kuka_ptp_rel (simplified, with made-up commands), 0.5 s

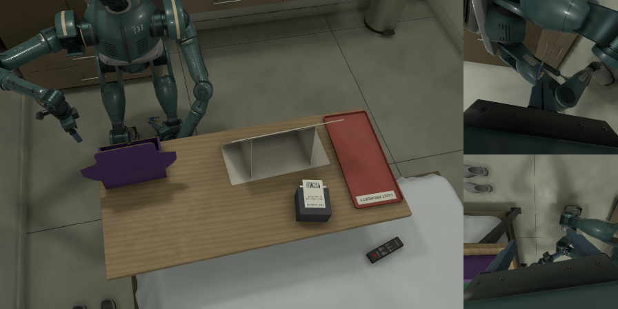R joints 94 66 -91 119 97 -89 -51, 383 -258 861, -4 8 -100, -97 -24 2, 100. L joints 45 15 -100 50 136 -92 -45, 230 46 580, -88 -43 -20, 18 8 -98, 2. Torso joints 274. Base. Camera 1419 101 2283, -48 14 -86, 22 97 4

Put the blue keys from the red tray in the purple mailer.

R: PTP_REL {A1 0.09, A2 0.01, A3 0.06, A4 0.01, A5 0.09, A6 -0.10, A7 0.01}
L: PTP_REL {A1 2.47, A2 6.74, A3 -0.59, A4 12.37, A5 1.66, A6 7.51, A7 4.99}
L: GRIP(2.7)
